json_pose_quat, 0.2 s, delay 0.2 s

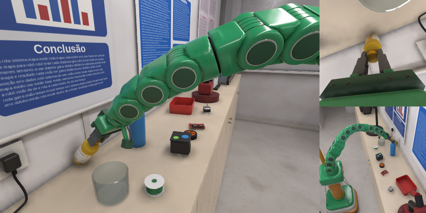R 886 260 118, 70 2 -71, 12 98 14, 29. Camera 464 627 404, 43 -85 -32, -90 -45 -1
{"arm": {"position": [0.886, 0.260, 0.118], "rotation": [0.379, 0.080, 0.921, 0.042], "gripper": 0.029}}

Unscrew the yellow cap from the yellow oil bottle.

{"arm": {"position": [0.893, 0.257, 0.107], "rotation": [0.378, -0.105, 0.919, -0.035], "gripper": 0.000}}
